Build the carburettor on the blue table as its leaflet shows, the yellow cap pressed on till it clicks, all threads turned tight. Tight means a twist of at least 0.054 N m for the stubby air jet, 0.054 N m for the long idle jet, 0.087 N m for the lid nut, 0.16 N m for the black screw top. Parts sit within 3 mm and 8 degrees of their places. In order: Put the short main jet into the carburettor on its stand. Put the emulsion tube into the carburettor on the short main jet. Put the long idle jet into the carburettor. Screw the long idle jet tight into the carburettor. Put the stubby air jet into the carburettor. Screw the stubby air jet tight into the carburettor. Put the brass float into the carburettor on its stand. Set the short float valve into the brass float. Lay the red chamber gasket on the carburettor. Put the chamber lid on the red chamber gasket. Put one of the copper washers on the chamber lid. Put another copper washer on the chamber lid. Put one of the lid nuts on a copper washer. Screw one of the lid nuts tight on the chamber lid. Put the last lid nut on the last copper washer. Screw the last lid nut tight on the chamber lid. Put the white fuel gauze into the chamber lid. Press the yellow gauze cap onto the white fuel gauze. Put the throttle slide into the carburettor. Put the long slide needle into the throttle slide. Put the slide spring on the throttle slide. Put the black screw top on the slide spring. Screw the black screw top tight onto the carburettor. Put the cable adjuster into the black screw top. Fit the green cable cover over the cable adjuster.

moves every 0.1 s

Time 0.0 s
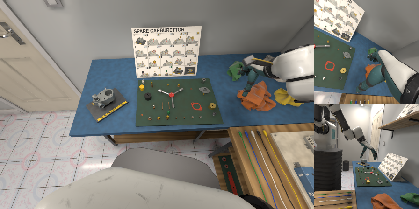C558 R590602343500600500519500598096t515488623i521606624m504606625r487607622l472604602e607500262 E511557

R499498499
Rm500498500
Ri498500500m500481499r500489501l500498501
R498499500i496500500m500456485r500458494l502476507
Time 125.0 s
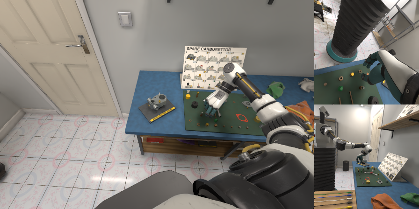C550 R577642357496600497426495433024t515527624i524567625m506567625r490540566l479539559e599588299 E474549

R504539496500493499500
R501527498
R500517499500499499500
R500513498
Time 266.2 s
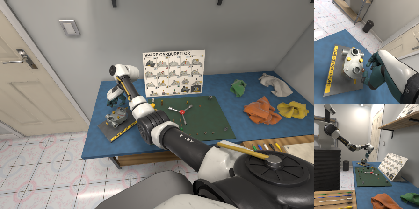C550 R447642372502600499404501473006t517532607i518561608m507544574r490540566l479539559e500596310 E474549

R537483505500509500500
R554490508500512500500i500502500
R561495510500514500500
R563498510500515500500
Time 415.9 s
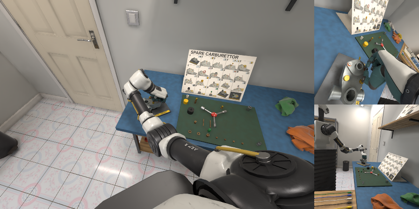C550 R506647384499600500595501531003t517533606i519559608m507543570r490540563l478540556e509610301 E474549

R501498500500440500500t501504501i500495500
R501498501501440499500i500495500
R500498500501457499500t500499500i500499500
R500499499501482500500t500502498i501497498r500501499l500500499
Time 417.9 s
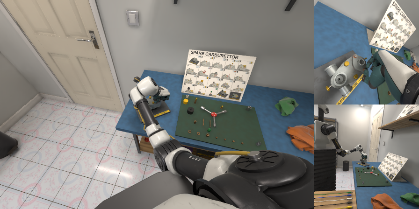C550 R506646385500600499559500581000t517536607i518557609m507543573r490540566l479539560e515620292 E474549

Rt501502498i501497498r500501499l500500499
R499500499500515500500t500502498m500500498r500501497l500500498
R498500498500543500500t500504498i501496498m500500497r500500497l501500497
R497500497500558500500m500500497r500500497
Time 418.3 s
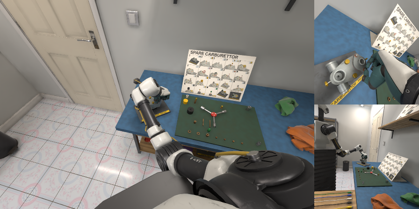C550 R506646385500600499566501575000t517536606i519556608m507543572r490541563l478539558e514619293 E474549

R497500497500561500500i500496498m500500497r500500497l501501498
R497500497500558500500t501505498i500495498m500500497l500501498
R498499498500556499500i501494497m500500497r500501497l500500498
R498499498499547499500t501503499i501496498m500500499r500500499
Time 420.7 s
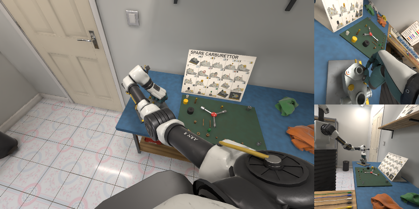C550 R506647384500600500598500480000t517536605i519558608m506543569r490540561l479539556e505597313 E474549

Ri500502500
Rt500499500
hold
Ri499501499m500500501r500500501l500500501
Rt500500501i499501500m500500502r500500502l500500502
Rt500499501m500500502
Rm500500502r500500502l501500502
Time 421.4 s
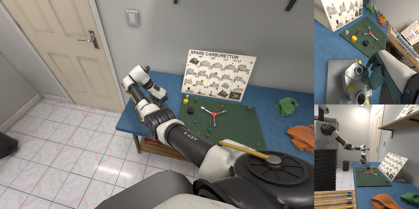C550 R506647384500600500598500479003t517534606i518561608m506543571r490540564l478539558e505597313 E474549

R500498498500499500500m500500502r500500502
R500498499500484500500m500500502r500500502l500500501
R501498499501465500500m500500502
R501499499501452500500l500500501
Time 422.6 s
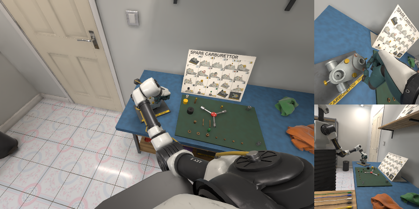C550 R507647385500600500565500576000t517535606i519556607m506543572r490540564l479539558e516620291 E474549

R497499498500560500500i501496498m500500497r500500497l501500497
R497499498500560500500t501505498i501495498m500500497r500500497
R497499498500558500500t501506498i501494498m500500497r500500497l500500498
R498499499500555500500t501505498l500500498
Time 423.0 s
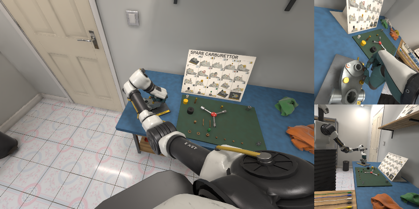C550 R506647384500600501600500504000t517536606i519556608m506543569r490540561l479539555e507607305 E474549

R499499499499539500500t500502499i500498499m500500501r500501500l500500499
R499499499499517500500t500499500i500501500r500500502l500500501
R500499499499488500500t501497500i500503499
R501499499500464500500
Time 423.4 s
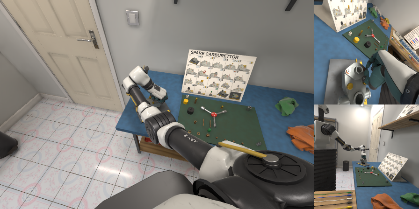C550 R506647384500600500600500494001t517534606i519558607m506543570r490540562l479539556e506599311 E474549

R501499498500450500500t500499500i500502500
R501498499501444500500i499502500m500500502r500500502l500500502
R501498500501441500500t500504501i500496501m500500505r500500504l500500504
R501498500501439499500m500500504
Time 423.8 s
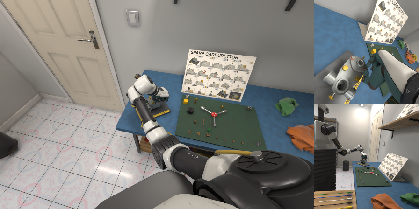C550 R507647385499600500575501567000t517535606i518558608m506543573r491540565l478539559e512616296 E474549

R501498501501447499500t501504501
R500498500501469499500t500499499i500499499
R499499499500498500500t501502497i501497497m500500499r500500499l501500499
R498501498499530501500m500500497r500500497l501500497
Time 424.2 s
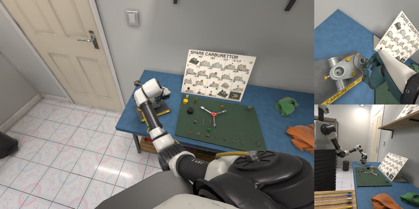C550 R507647385500600500552500586000t517536606i519556607m506543573r490540566l479539559e517621290 E474549

R498500498500552501500t501504498i501496498
R497499498500560500500m500500497r500500497l500500497
R497499498500560499500t501505498i501495498m500500497r500500497l500500498
R497499498499557500500t501506498i501494498m500500497l500500498
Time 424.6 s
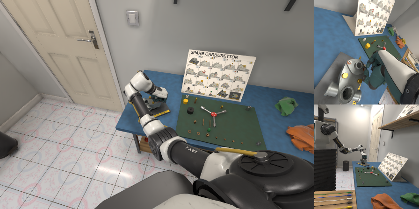C550 R506647384500600500597500522000t517536605i519556607m507543569r491540562l479539556e509611301 E474549

R498499498499554500500t501505498r500500498
R499498499500538500500t500502499i500498499m500500501r499500500
R499499499500516499500t500499500i500501500r500500501l500500501
R500499499500488500500t500497500i499503500
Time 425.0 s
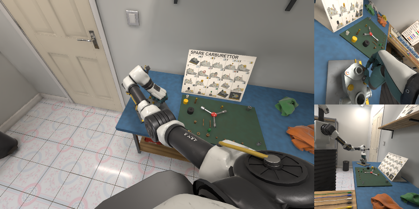C550 R506647384500600501598500482000t517536605i519557608m507543570r490540561l479539555e505598312 E474549

R501499499499465500500i500502500
R501499498500450500500t500499500r500500501
R501498499500444500500i500502500m500500502r500500502l500500502
R501498499500441499500t501504501i500496500m500500505r499500504l500500504
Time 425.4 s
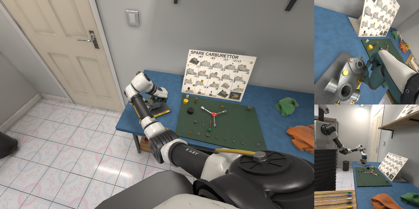C550 R506647384499600499587501549002t517534605i519559608m507543571r491540563l479539557e509612299 E474549

R501498501501439499500
R500498501501446500500t500504501
R500498500501469500500t500499500i500499500
R500499499500499500500t500502498i500497498m500500498r500500499l501500499
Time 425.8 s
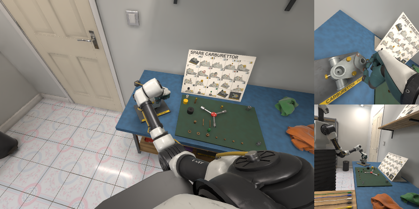C550 R507646385500600500545500589000t517536607i519556608m507543574r490540566l478539560e518622290 E474549

R499501498500530500500t500503497m500500497r500500497l501500497
R498500498500551500500i501496498m500500497
R497500497500560500500t501504498m500500497r500500497l500500497
R497499498500560500500m500500497r500501497l500500498
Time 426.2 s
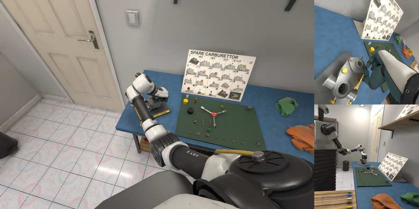C550 R507647385500600500591500541000t517536606i519556607m507543571r490540562l479539556e510614297 E474549

R497499498500557500500t502505498i501495498m500500497l500500498
R498499498499553500500
R499499499499536500500t500502499i500498499m499500500r500499500
R499499499t500499500i500501500m500500502r500499501l500500501
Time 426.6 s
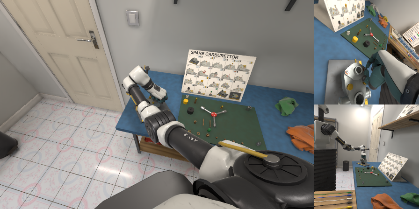C550 R506647384500600500598500481000t517536605i519557608m506543569r490540561l478539555e505599312 E474549

R500499499500488500500t500497500i500503500
R501499499500465500500r500500501
R501499499500450500500t500499500
R501497499500444500500t500500501i499502500m500500502r500500502l501500502
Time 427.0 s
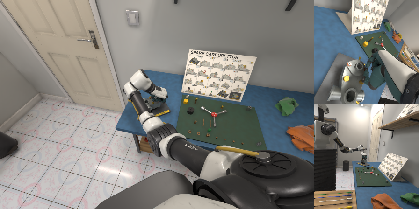C550 R506647384499600499595501531002t517534605i519559608m507543570r490540562l478539556e508608303 E474549

R501498499501441499500t501504501i500495500m499500504r500500504l501500504
R501499500501439499500t501504501i500495500
R500499501501448500500l500500502
R500498500501469500500t500499499i500499499
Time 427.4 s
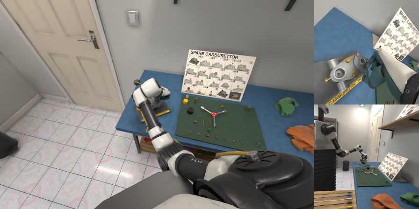C550 R507647385500600500547500588000t518536607i519557608m506543574r490540566l479539560e516621291 E474549

R499499499500498500500t500502498i501497498m500500499r500500499l500500499
R498500498500530500500m500500497r500500497l501500497
R497500498500552500500t500503499i500497499
R497500498500561500500t501504498i500496498m501500497r500500497
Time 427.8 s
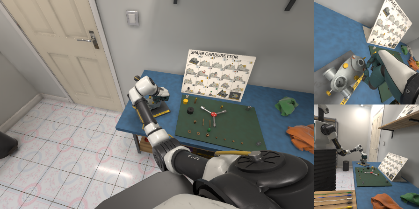C550 R506647385500600500581500559000t517536606i519556608m506543571r490540563l479539557e512618294 E474549

R497499498500560500500m501500497r500501497l500500498
R498499498499557500500t501505498i501495497m500500497l500500498
R498499498499553500500i501495498r500500498
R499499498500537499500t500502499i500498499m500500501r500499500l501500500
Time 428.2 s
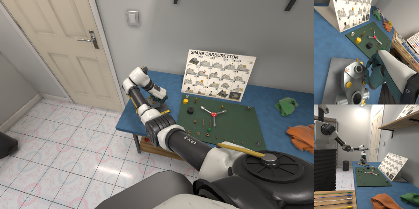C550 R506647384500600500599500487000t517536605i519557608m506543568r490540560l479539555e506601310 E474549

R499499498500517499500t500499500i500501500r500499502l500500501
Rt500497500i500503500
Rl500500501
Rt500499500
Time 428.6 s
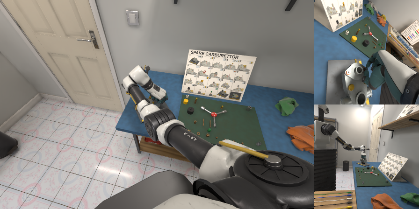C550 R506647384500600500598500479002t517534605i518560608m507543570r490539562l479539557e505597312 E474549

Rt500500501i499501500m500500502r500500501l500500501
Rt501500501m500500503r500500502l500500502
Rt501499501i500501500
Rm499500502r500500502
Rm499500502l501500501
Rr500501501
R500498499500493500500r500501501
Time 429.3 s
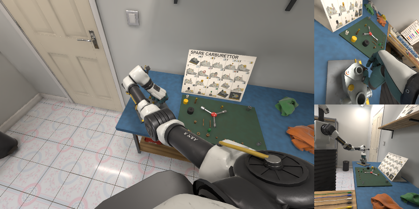C550 R506647384500600500598500480003t517533606i518561608m506543574r490540565l479539559e505597313 E474549

R501498499500475500500l500500501
R501498499500458500500
R501498499500448500500
R501498499501443500500t500502500i500498500
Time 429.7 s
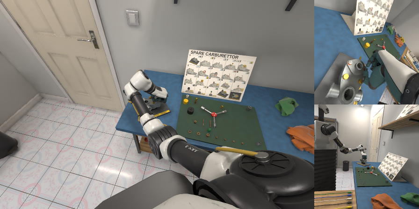C550 R506647384499600499592501538004t518533606i518561608m506543574r490540566l479539560e508610302 E474549

R501499500501440500500t500505500i500495500
R501498500501439500500
R500498501501455499500t500501500i500495500
R500498500t500497500i501495500
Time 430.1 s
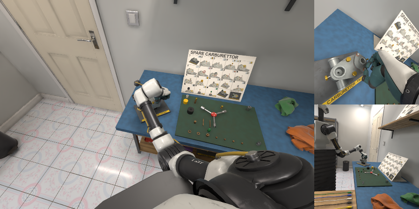C550 R507646385500600500545500589000t518536607i518557608m506543574r490540566l479539560e517621290 E474549

R499500499500512500500t500500498i500498498l500500499
R499500498500541501500t500502498i500497498m500501498r500500498l500500498
R497500497500557501500i500498498m500500497r500500497l500500497
R497499497500561500500t501504499i501496499
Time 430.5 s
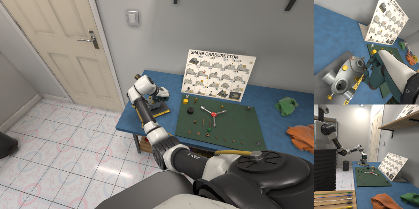C550 R507647385499600500586500552000t517535606i519556607m506543572r490540564l479539557e512616295 E474549

R497499497499558500500m500500497r500500497l501501498
R498499498499556500500t501505499i501495498m500500497r500500497l501501498
R498499498499549499500t501503499i501496498m500500498r500500499l500500499
R499498498499530499500t500501500i500499500m500500501r500500501l500499501
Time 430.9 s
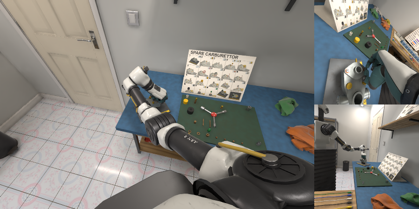C550 R506647384500600500599500484000t517536606i519556608m506543569r491540561l479540556e506600311 E474549

R500499499500506500500t500498500i500501500m500500502r500500502
R500499499500478500500t500496500i499503499m500500502l500500501
R501499499500458500500
R501498498500447500500t500499500
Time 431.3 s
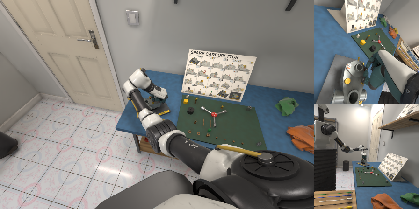C550 R507647384499600500598501519003t517532606i518559607m506543571r491540563l479539557e507606306 E474549

R501498499501443500500t501502501i500498501m500500503r500500503l500500503
R501499500501440499500t500504501i500496501
R501498501501440499500t500504500
R500498500501455499500t500504500i500500499
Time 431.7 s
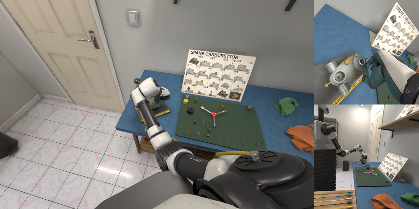C550 R507647385500600500553500585000t517535607i518557609m506543574r491540566l478539560e515620291 E474549

R499498499501479500500t501500499i501498499
R499499499500512500500t501502498i501496497m500501498r499500498l501500498
R499500498499541501500m500500497r500500497
R498500498499557500500t500503498m500500497l501500497
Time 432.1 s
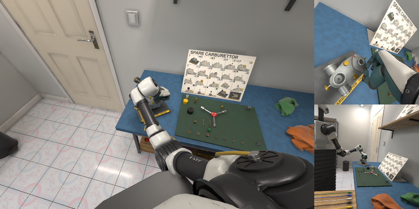C550 R507647385499600500573501568000t518535606i519556607m506543571r490540564l479539558e514619292 E474549

R497499497500560500500t500504498i500496498m500500497r500500497
R497499497500558499500t501505498i501495498m500500497r500500497l500500498
R498499498500556500500i501494498m500500497l500500498
R498498498499549500500t501503499i501496499m500500499
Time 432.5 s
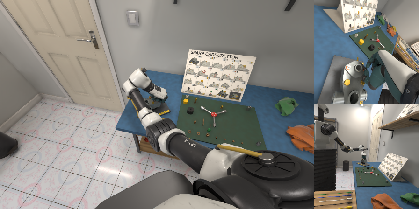C550 R506647384499600501600501496000t517535606i519556607m506543568r490540561l479539555e507605307 E474549

R499498498499529500500t500501500i500499500m500500501r500500501l500500501
R499499498500505500500t500498500i500502500m500500502
R500499499500478500500t500497500i499503499
R501499499500459500500
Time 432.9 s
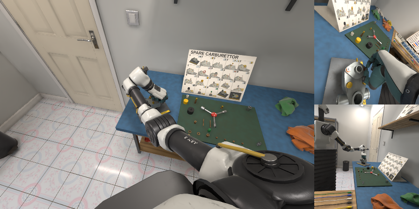C550 R506647384499600500600501501002t517534605i518558607m506543570r490540562l479539556e506601309 E474549

R501498499500447500500t500499500
R501498499501443499500t501501501i500499501m500500505r500500504l500500503
R501498500501440499500t500504501i500496501
R501499500501439499500t500504501
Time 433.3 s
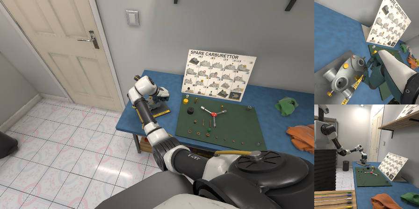C550 R507647385500600500569500573000t517535606i518557608m506543574r491540565l478539559e512617294 E474549

R500498501501455500500t500504500i500501500
R500499500501479500500t500499499i500499499
R499499499500512500500t501502498i501496498m500500498r500500499l500500499
R499500498499540500500i501495498m500500497r500500497l501500498
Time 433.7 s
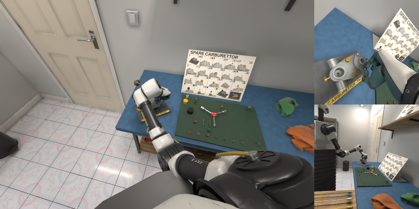C550 R507647385500600500557500582000t517536606i519556608m506543573r490540565l478539559e517621290 E474549

R497499498500557500500m500500497l501500497
R497499497500561500500t501503498i501496498m500500497r500500497
R497499497500559500500t501504498i501495498m500500497r500500497l500500498
R498499498499555500500t501505498m500500497l500500498
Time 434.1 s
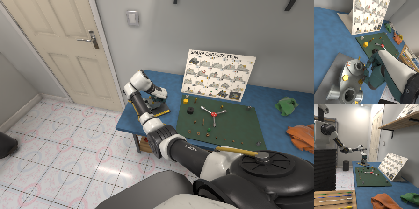C550 R506647384499600500599501514000t518536605i519556608m506543570r491540562l479539556e508609303 E474549

R498499498499548500500t500503499i500496498m500500499
R499498498499530499500t500501500i500499500m500500501r500500501l500500501
R500499498500506500500t500498500i500502500m500500502
R500499499500478500500t500497500i500503500
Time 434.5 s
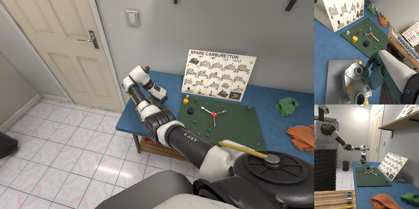C550 R506647384500600500599501486000t517535605i519557608m506543570r491540562l479539556e506598312 E474549

R501499499500458500500r500500501
R501498499500447500500t500499500
R501498499501442500500t501501501i500498500m500500504r499500504l500500503
R501498500501440499500t500504501i500495500
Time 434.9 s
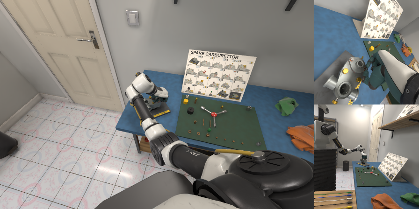C550 R506647384499600500582501557002t518534606i519558608m506543573r490540564l479539558e510614298 E474549

R501498500501439499500t500504501
R500498500501455499500t500504500i500501500
R499499499501479500500t500500499i500498499
R499500499500512500500t501502498i501496498m500500498r500501498l501500499
